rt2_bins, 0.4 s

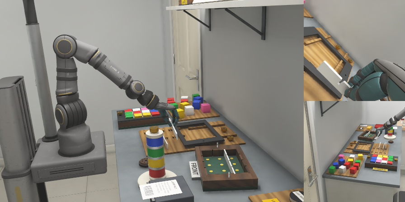R 464 -17 1025, 20 -3 -98, 98 -8 21, 0, tips 13 33 105, 18 45 106, 4 45 105. Base. Camera 206 -1229 1493, 14 95 -28, 98 -17 -7

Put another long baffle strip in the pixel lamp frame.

0 156 63 127 126 129 120 255 128 128 128 128 128 128 128 128 128 128 128 128
